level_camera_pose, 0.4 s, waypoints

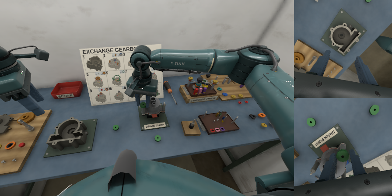R -17 371 341, 0 100 -1, -98 0 21, 31. L -340 267 242, 0 100 1, 55 0 -83, 58. Base. Head -9 45. Camera 1354, 0 70 71, 100 0 0
R496593335500600499402500521031 L415567310500600501555500417058 B500500500 E500500

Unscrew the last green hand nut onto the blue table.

R496593335501600499454501589041
